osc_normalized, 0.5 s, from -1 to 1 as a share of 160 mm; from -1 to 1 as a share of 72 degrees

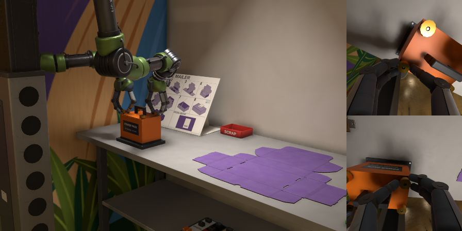R 465 -62 947, 0 -1 -100, 19 -98 1, 20, tips 0 -19 145, 12 17 146, -12 20 146. L 382 63 945, -1 0 -100, 39 -92 0, 19, tips 0 19 144, 12 -18 146, -12 -17 146. Base. Camera -584 -1236 1285, 68 70 -22, 72 -70 1

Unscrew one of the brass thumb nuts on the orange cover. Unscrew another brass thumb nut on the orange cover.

[0.004, -0.010, -0.001, -0.001, 0.002, -0.700, 0.67, 0.000, 0.001, 0.006, 0.000, -0.011, 0.006, 0.000, -0.024, 0.000, -0.009, 0.001, -0.001, -0.001, -0.001, -0.700, 0.70, 0.000, -0.007, 0.008, 0.000, 0.017, 0.007, 0.000, 0.012, 0.006, 0.000, 0.000, 0.000]
